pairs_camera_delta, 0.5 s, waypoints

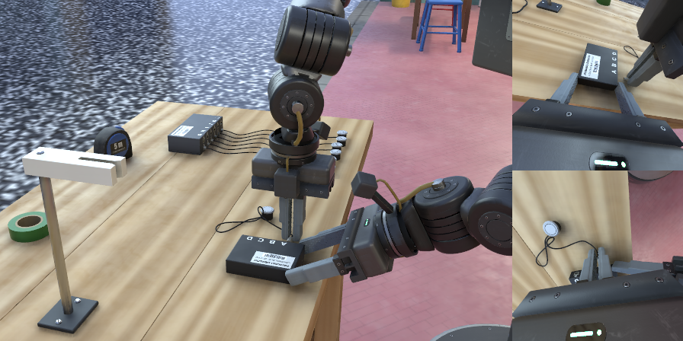R 54 90 865, 1 91 43, 95 12 -28, 6. L 65 123 795, -83 33 45, 30 -41 86, 69. Camera 467, -1 -91 -42

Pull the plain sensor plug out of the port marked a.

R: position x=-6 y=+8 z=-1 rotation rx=+0.0 ry=-0.1 rz=+0.1 grip=-6 | L: position x=+0 y=+0 z=+0 rotation rx=+0.1 ry=+0.0 rz=+0.0 grip=-10
